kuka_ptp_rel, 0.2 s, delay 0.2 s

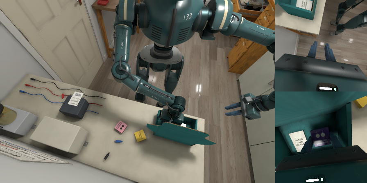R joints 70 0 -96 71 61 -78 86, 482 55 29, 19 -5 -98, -17 -99 1, 54. L joints 62 76 -71 97 108 -79 -83, 405 351 141, -7 -43 -90, -99 17 0, 26. Torso joints 483. Base. Camera 713 -93 764, -51 -6 -86, -11 99 0

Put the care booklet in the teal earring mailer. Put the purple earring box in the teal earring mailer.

R: PTP_REL {A1 -0.18, A2 -0.05, A3 -0.07, A4 -0.22, A5 -0.12, A6 0.18, A7 -0.07}
R: GRIP(64.7)
